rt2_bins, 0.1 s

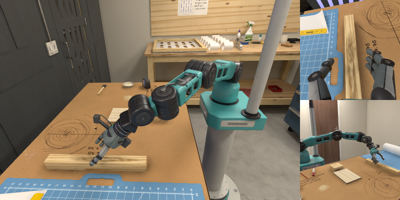R 609 514 71, 69 5 -72, -1 -100 -8, 74, tips 0 -45 122, 19 44 123, 0 43 123, -19 44 123. Camera 390 940 506, 7 -88 -48, -100 -6 -3

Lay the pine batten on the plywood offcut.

0 128 128 121 128 128 128 96 128 130 128 128 126 128 128 127 128 128 127 128
